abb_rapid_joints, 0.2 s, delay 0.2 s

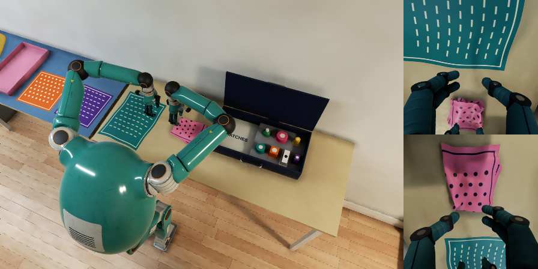R joints 114 58 -75 109 -82 88 78, 468 -98 91, -1 0 -100, -100 3 1, 40, tips 0 -29 145, 12 28 147, -12 28 147. L joints 128 50 -92 103 -74 78 75, 473 42 90, -1 0 -100, 100 -4 -1, 40, tips 0 29 145, 12 -28 146, -12 -28 146. Torso joints 383. Base. Camera -221 -570 1329, 45 22 -87, 38 -93 -4
T_ROB_R: MoveAbsJ [114.5,58.1,-75.3,109.0,-81.6,88.5,78.1], vmax, fine, tool0;
T_ROB_R: g_MoveTo 40.2;
T_ROB_R: Set_thumb [0.0,-29.3,145.4];
T_ROB_R: Set_index [11.5,27.9,146.6];
T_ROB_R: Set_middle [-11.5,28.1,146.6];
T_ROB_L: MoveAbsJ [128.4,49.7,-91.7,102.7,-74.3,77.5,75.4], vmax, fine, tool0;
T_ROB_L: g_MoveTo 40.1;
T_ROB_L: Set_thumb [0.0,29.2,145.4];
T_ROB_L: Set_index [11.5,-28.5,146.1];
T_ROB_L: Set_middle [-11.5,-27.6,146.2];
Set_torso [382.8];
Set_base [0.0,0.0,0.0];

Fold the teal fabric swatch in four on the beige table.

T_ROB_R: MoveAbsJ [118.0,45.9,-75.1,105.7,-81.6,89.4,88.7], vmax, fine, tool0;
T_ROB_R: Set_thumb [0.0,-29.5,145.4];
T_ROB_R: Set_index [11.5,27.6,146.5];
T_ROB_R: Set_middle [-11.5,28.5,146.5];
T_ROB_L: MoveAbsJ [126.0,67.7,-91.2,115.2,-75.5,78.7,68.5], vmax, fine, tool0;
T_ROB_L: Set_thumb [0.0,29.3,145.3];
T_ROB_L: Set_index [11.5,-28.6,146.1];
T_ROB_L: Set_middle [-11.5,-27.7,146.1];
Set_base [-0.1,-0.1,0.0];
